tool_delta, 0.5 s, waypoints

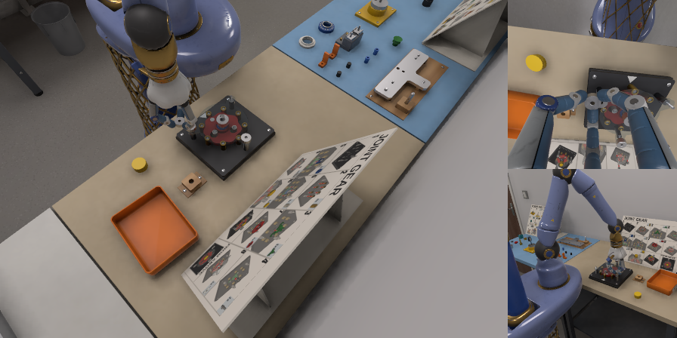R -163 570 437, 1 100 -1, 92 0 40, 20, tips 0 -17 146, 16 8 146, -16 10 145. Base. Camera 1517, 3 88 47, 100 -3 0

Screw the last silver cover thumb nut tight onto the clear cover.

R524575486500499429486t500514493i483491491m516490491 B500500500
